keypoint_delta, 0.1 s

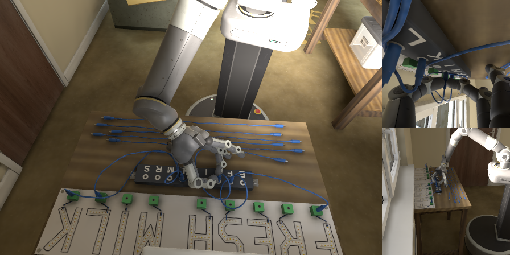R 86 598 249, 65 61 -45, 55 3 83, 3, tips 0 -16 159, 30 95 176, 0 10 161, -30 94 177. Base. Camera 645, 1 82 58, 100 -2 0

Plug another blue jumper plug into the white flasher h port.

R500497499497500494505500506t500496500i500499500m500505500r500499500 B500500500
